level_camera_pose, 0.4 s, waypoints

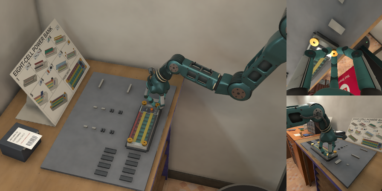R 61 1210 1234, 0 100 -1, 98 -1 -18, 16, tips 0 -17 152, 14 8 152, -15 8 152. Base. Camera 1267, 0 68 73, 100 0 0
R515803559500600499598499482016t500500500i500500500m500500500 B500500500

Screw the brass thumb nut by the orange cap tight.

R515802559500600500598500518018t500499500i501500500m499500500
